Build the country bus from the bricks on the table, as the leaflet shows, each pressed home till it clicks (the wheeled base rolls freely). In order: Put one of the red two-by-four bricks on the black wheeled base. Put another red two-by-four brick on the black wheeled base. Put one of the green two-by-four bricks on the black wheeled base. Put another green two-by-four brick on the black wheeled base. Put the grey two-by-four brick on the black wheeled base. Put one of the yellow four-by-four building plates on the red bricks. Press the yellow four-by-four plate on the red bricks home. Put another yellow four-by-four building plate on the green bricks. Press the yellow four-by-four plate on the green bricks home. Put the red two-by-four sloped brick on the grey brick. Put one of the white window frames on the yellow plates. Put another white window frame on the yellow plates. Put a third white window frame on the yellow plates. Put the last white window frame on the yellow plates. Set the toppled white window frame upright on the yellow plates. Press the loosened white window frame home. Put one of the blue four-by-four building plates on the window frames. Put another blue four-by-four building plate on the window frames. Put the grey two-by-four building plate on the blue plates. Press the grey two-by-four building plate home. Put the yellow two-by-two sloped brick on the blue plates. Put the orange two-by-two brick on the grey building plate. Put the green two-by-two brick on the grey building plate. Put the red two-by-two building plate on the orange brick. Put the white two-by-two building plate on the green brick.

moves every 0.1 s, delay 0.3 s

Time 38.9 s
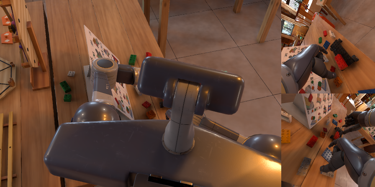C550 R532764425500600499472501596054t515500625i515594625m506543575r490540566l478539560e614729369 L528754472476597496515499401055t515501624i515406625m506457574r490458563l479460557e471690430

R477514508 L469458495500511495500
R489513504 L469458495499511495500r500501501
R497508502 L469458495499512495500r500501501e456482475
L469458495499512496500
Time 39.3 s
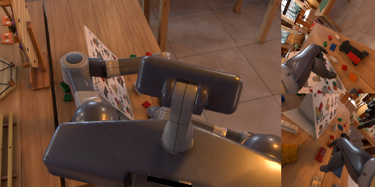C550 R515770431500600499472501596054t515500625i515594625m506543575r490540566l478539560e598729381 L515736470483599500498500400055t515501624i515406625m506457574r490459565l479461559e448680427

L469458495499511496500
L470459496499511495500
R501499499 L472463496499511495500
L476469496498511495500e479498476
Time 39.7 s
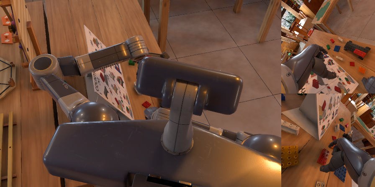C550 R513773432500600500472500596054t515500625i515594625m506543575r490540566l478539560e596729382 L501718468491600502481500402055t515501624i515406625m506457574r490460566l479461560e428673416

L483477497498509496500
L489484498499506498500
L495492498500503499500
hold
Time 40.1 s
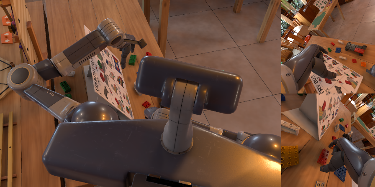C550 R513773432500600500472500596054t515500625i515594625m506543575r490540566l478539560e596729381 L489703467498600501465500406055t515501624i515406625m506457574r490460566l479461560e416671404

hold
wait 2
R501499499
L502500498
hold
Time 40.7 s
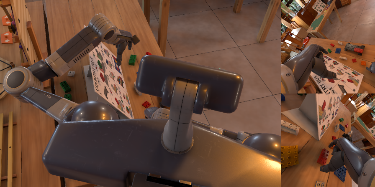C550 R513773432500600500472500596054t515500625i515594625m506543575r490540566l478539560e596728381 L487700467500600500461500408055t515501624i515406625m506457574r490460566l479461560e414672401

R501499498
hold
hold
hold
Lt500502500i500497500
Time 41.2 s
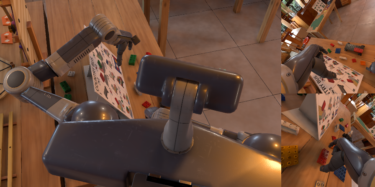C550 R513773432500600500472500596054t515500625i515594625m506543575r490540566l478539560e596728381 L487700467500600500462500408055t515501624i515406625m506457574r490460566l479461560e414672401

Lt500507499i500492499
Lt501509499i501490499
Lt501509499
Lt500505499
Li500499500
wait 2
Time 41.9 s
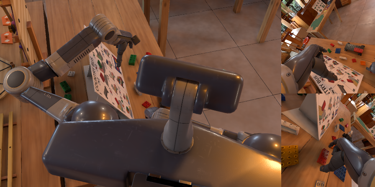C550 R513773432500600500472500596054t515500625i515594625m506543575r490540566l478539560e596728381 L487700467500600500462500408070t515511623i515396624m506457574r490460566l479461560e414672401

R500506499t500508500i500490500 L493495502t500490501i500509501
R500511499t500511500i500487500 L483490505500500501500t500486502i500516500
R500512499t500511500i500487500 L471486509500499502500t500486501i500515496
R500509499t500510500i500494500 L462485512501498503500i500513487e492495488
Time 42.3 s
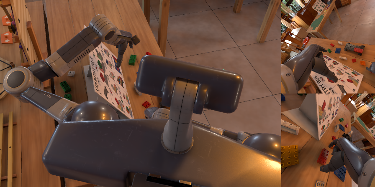C550 R513773432500600500472500596054t515500625i515594625m506543575r490540566l478539560e596728381 L487700467500600500462500408072t515512623i515395624m506457574r490460566l479461560e414672401

R500506498t500503500i500495500m500500499r500500499 L456487514501498503500i501512484e492495487
Rt501508500i501490500m500500498r500500498l501500498 L452491516501498503500t500500497i501510488e493498488
Rt501509500i501489500m500500497r500500497 L450495517502498503500t500494493i500503495e495502491
Rt501511499i501488499m500500497r500500497l500500497 L450498517502498504500t501489485i500503499e495502491
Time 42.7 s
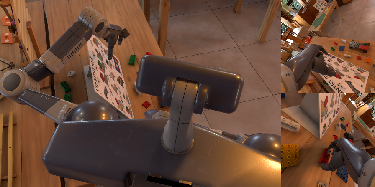C550 R513777432500600500472500596040t515508625i515583625m506543575r490540566l478539560e596730379 L473694472497600501463500407044t515496625i516418616m506457574r490460566l479461560e411670396

Rt501512499i501487499m500500497 L450502516501497504500t500489484i500504500e496505493
Rt501514499i501486499m500500497r500501498l500500498 L451506516501497504500t500491489e498505496
R501499498t501515499i501485498r500501498 L452513515502497504500t499501501i500502499e498507497
R502495499t502516499i502484498m500500498r500501498l501501498 L454518515502498504500t500494499i501508498m500500498r500500498l500500498e499511498
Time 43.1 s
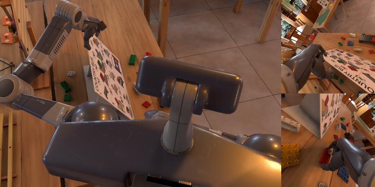C550 R513778432500600500472499596040t515508625i515582625m506544572r490540564l479539558e596730380 L454693479493600503466500406034t516489618i516424608m506457574r490460566l479461560e409671392

R502487500t502517499i502483498 L458525514501498503500t500497498i500502500m499500500r499500500l500501500e500514499
R502480501t501519499i502482498r500501499 L462532513501497503500t501491495i501506498m500500499r500500499l500500499e501515501
R505472505t501520498i502481497m500500499r500501499l500500499 L467538510502497504500t501499499i499495501m500500501r500500501l500500501e500518498
R509466513500501500500t501521498i502480497 L473542508502498504500
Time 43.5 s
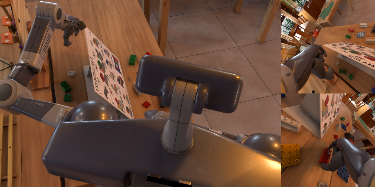C550 R513777432500600500472500596039t515509624i515582625m506544569r490541561l479540555e596730379 L432698486488599504469500405025t515483610i517430607m506456574r490460566l479461559e408674391

R516467523t501522498i502478497m500501499r500500499 L479547506502498504500
R521471531500501500500t501524497m500501499r500500499e508480515 L484549505501498504500
R524477536500502500500t501525497i501476496m500500499r500500499l500501499e509480514 L487551504501497504500
R525480538500502500500e508482511 L491552503502497504500l501500500
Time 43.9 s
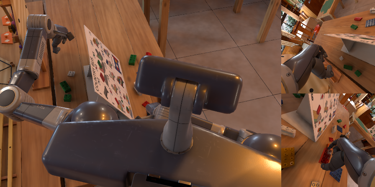C550 R515766435500600500472500596039t515509625i516581625m506544567r490542560l479540554e597726383 L416715492483598505473500404020t516477606i517429607m506457574r490460566l478461560e408682390

R526484539t502527496i502474495m500500499r500500499e507485509 L494553501502498504500
R527488539501501500500e506486509 L495552501501498504500
R527495540501502500500t502529495i503472494m500501498r499501499l500500499e504487508 L497553500501498503500
R526501539t502530495i503471494r499501499 L499552500501498503500
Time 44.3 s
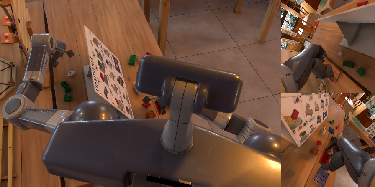C550 R525755450500600500475500597039t515509625i515581625m506544566r490542559l478541553e601719389 L410738494477597505477500403021t517478607i517427608m506457574r490460566l478461560e410693389

R521512530500502500500t502531495i503469494r500501498 L499548499501498503500
R515520520t502532494i504468493m500500499 L500542499501498503500e511516505
R507521509t502533493i504467492l500500499 L500531499e509510505
R503516502501501500500 L501519499
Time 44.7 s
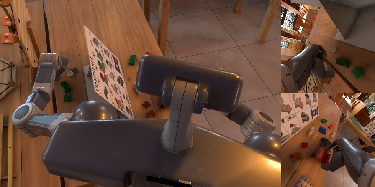C550 R536753468500600500476500597039t515509624i515581625m506545564r490543558l478541552e603713392 L408761495473596505479500402022t517478607i517427608m506457574r490460566l479461560e414703390

R501508499 L501509498
hold
hold
hold
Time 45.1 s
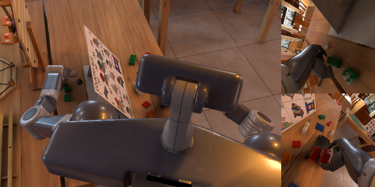C550 R540761474500600500478500598039t515509624i516581625m506545563r490543556l478541551e601714392 L408776495470595505481500402022t517478607i517427608m506457574r490460566l479461560e418708391

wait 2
L501497499
hold
L500498499
hold
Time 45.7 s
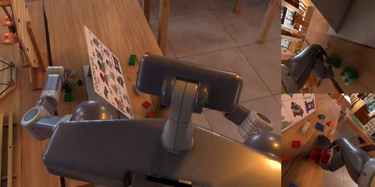C550 R540762474500600500479500598039t515509624i516581625m506545563r490543556l478541551e601715391 L408777495470595506481500402022t517478607i517427608m506457574r490460566l479461560e418709391

hold
R501501499501500500500
R500504498t503533494m500500499l501501500
R500510498501501500500
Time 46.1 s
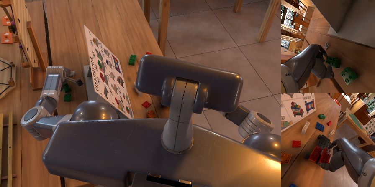C550 R540762474500600500479500598039t515509624i516581625m506545563r490543556l478541551e601715391 L407777495470595506481500402022t517478607i517427608m506457574r490460566l479461560e418709391

R500514499
R500512499 L501499499
R500507498
hold
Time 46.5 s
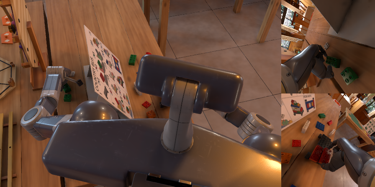C550 R540765474500600501479499598039t515509624i516581625m506545563r490543556l478542551e601716391 L407776495470595506481500402022t517478607i517427608m506457574r490460566l479461560e418709391

R500501499
R500502499
R500503499
R501506499501500501500
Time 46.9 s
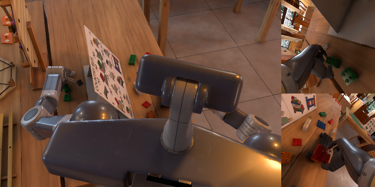C550 R540768474500600501479499598039t515509624i516581625m506545563r490543556l478542551e600717390 L407777495470595506481500402022t517478607i517427608m506457574r490460566l479461560e418709391

R501509498
R501512497500500500500
R501514498
R501514498498500499500
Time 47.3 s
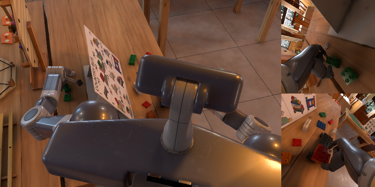C550 R539769474499600503479497598039t515509624i516581625m506545563r490543556l478542551e600718389 L407776495470595506481500402022t517478607i517427608m506457574r490460566l479461560e419709391

R501512497497500499500
hold
hold
hold
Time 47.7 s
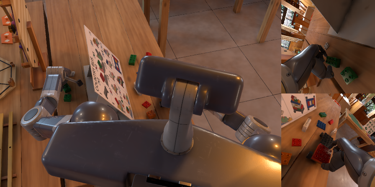C550 R539770475500600502479498598039t515509624i515581625m506545563r490543556l478542551e599718390 L407776495470595506481500402022t517478607i517427608m506457574r490460566l479461560e419709392

R502511496
R502511496498500499500
R502513496
R501516496498500500500
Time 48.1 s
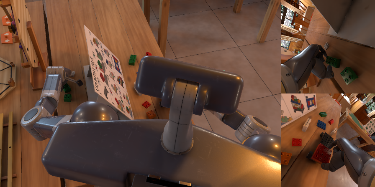C550 R539770475500600502479498598039t515509624i515581625m506545563r490543556l478542551e599718390 L408776495470595506481500402022t517478607i517427608m506457574r490460566l479461560e419709392

R502516496
hold
hold
L500504501500500501500
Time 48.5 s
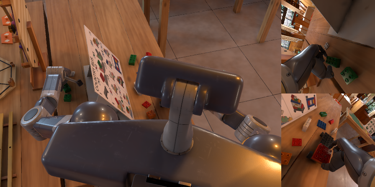C550 R539770475500600502479498598039t515509624i515581625m506545563r490543556l478542551e599718390 L407776495470595506481500402022t517478607i517427608m506457574r490460566l479461560e419709392

L500508501
L501508501
L500506500
hold
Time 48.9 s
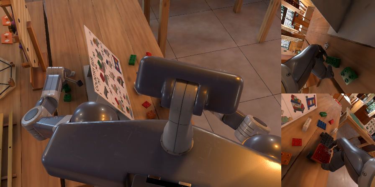C550 R539770475499600502479498598039t515509624i515581625m506545563r490543556l478542551e599718390 L407778495469595506481500402022t517478607i517427608m506457574r490460566l479461560e419709392

hold
Lt500501500i500501500
hold
R502514496t501525497i502475496 Lt501496500i501504500
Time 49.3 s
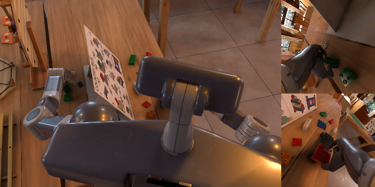C550 R539770475499600502479498598039t515509624i515581625m506545563r490543556l478542551e599718390 L407779495469595506481500402022t516478606i517427607m506457574r490460566l479461560e420710393

R502507496t500509500i500491500e501499501 Lt501491500i501508500
R502501496t500499500i500501500e502497502 Lt501496499i501504499m500500499r500500499l500500499
R502500497t500498500i500502500 Lm500500497r500500497l500500497
R501500498t500498500i500503500
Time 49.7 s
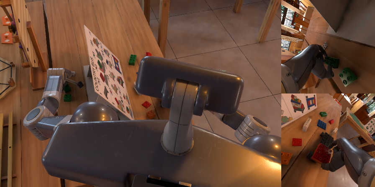C550 R539770474499600501479499598039t515509624i515581625m506545563r490543556l478542551e599718390 L407779496469595506481500402019t517477606i517429607m506457574r490460566l479461560e420710393

R500499499t500497500i500503500 L500502498500499500500m500500497
R500498499t500490500i500511500m500499505r500499502l500498502 L500501498t500496500i500502501r500499498
R500496499t500492500i500509500m500499506r500498506l500499502 L501498498
R501493499t500496500m500500506r500499505l501498505 L501493498
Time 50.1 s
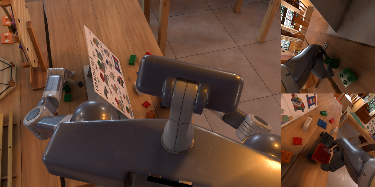C550 R540770474500600500479500598044t515506624i515585625m506545563r490543556l478542551e600717390 L407779496469595506481500402018t517476606i518431606m506456571r490460563l479461557e420710392

R501486499m500500506l500499503 L500484499t500497499i500503499l500499499
R504480497m500500505r500500502 L500475498t500496499m500500499
R518478490500502500500t500501500m500500504r500500502l500500502 L502464496500501500500i501504499r500500499l500499499e489485496
R533481483500503500500m500500502 L503454495t501495499i501505499m500500498l500500498e486480494
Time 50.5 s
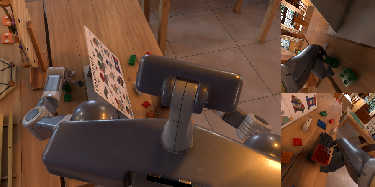C550 R540767474500600500479500598056t515498624i515594625m506544570r490542562l479540555e600716391 L407776496469595506482500402015t517474606i517432607m506456570r490459562l479460557e419709391

R543486479500504500500r500500502 L505448492500501500500t501494498i501506498r500499498e485478493
R548491477500504500500l500500502 L506446489500502500500t501493498i501507498m500500498
R550494476500504500500e530508469 L507446486500503500500t501492497i501508497
R549496475499505500500r500499501e528507468 L510448482499503500500r500500499l501499499
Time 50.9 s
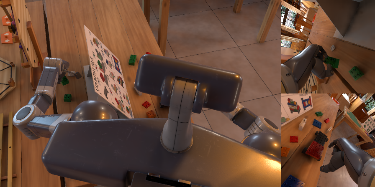C550 R552759468500600500483500599055t515499624i515594625m506544574r490541564l478540557e610718384 L408758494469595506481500402015t517474606i517432608m506456568r490459560l478460555e413701388

R549497475499505500500e524507466 L513450479499502500500t501490496i502509496m500499499
R550498475499505500500r500499501l501499501e520507464 L515451476500502500500
R550497476500505500500e517506463 L518453473500503499500i502510495m500499498r500499498l500500499
R549497475500504500500e515505464 L520456471500503499500t500489496i501511495
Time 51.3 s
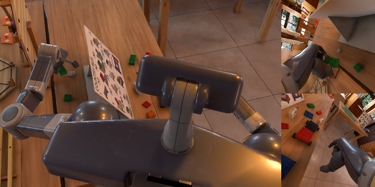C550 R570757459500600500489500599055t515499624i515594625m506544574r490541565l478540559e620721373 L411738488469595507477500403015t517474607i517432608m506456567r490458559l479459554e408695383

R550497476499504500500e513504464 L524460469499503500500
R549498476499505500500e510502466 L527462468499503500500t501487495i502512494m500500499r500500499l500499499
R545498478500505500500 L530465468
R539498481500505500500 L533468467500502499500
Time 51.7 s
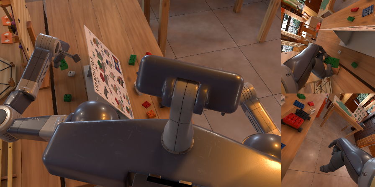C550 R592756449500600501496499600055t515499624i515594625m506544574r490540566l479539560e628724356 L419719476470595509473501404015t517474607i517432608m506455565r490457558l478459553e403687376

R530498486 L537471468499503499500e498484496
R520499490499502499500 L540474471499503499500i502512495m500500499r499499499l500500499e499482501
R510500495 L543477474499503500500e499481506
R503500498500501500500 L547480476500503500500e502480513
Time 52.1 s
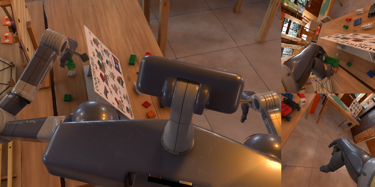C550 R610755440499600501504499600055t515499624i515594625m506544574r490540566l479539560e631725342 L433704462470595510470501405015t517474607i517432608m506455564r490458557l478458552e401680370

L550484481500503499500e505478521
L552487486499503499500
L554491493499503500500
L556495499500503500500e520477546
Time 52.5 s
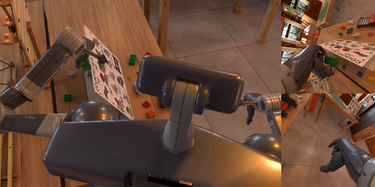C550 R614755438500600500505500600055t515499624i515594625m506544574r490540566l479539560e631725339 L452695451470595511465500406015t517474607i517432608m506455563r489457556l478458551e401672371

L555499506500503499500e527488552
L553503512500502499500e533503557
L550509517500502499500e537508553
L548513522500503500500
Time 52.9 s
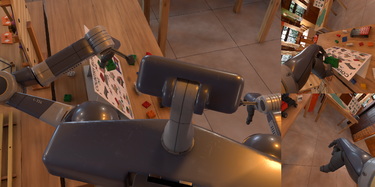C550 R614755438500600500505500600055t515499624i515594625m506544574r490540566l479539560e631725339 L478692450471595512461500408015t517474607i517432608m506455563r489457556l478458551e411661394

L544516525500503500500e536511538
L541520527501503500500
L537526529501503500500
L533530530501503499500
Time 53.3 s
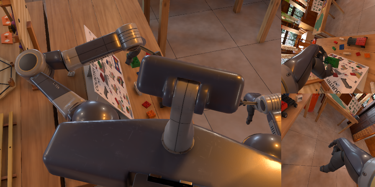C550 R614755438500600500505500600055t515499624i515594625m506544574r490540566l479539560e631725339 L497696458471595513458499409015t517474607i517432608m506455563r489457556l478458551e423662410

L529534529501503499500
L525538528501503500500e523517513
L521542526501503500500
L518545524501503499500
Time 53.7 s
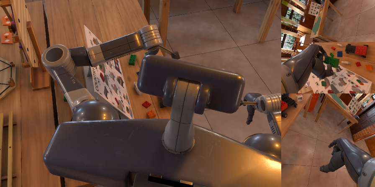C550 R614755438500600500505500600055t515499624i515594625m506544574r490540566l479539560e631725339 L514708471472595514454499411015t517474607i517432608m506455563r489457556l478458551e438669422

L514548521500504499500
L511551518t500488495i502513494e513525502
L508553514501503499500e511525500
L505553510e510527498
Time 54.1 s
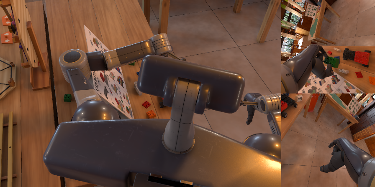C550 R614755438500600500505500600055t515499624i515594625m506544574r490540566l479539560e631725339 L523727482473595515451499413015t517473607i517432608m506455563r489457556l478458551e448678427

L502549506501502500500e509525497
L500544504501502500500e507522496
L498533502
L498522500
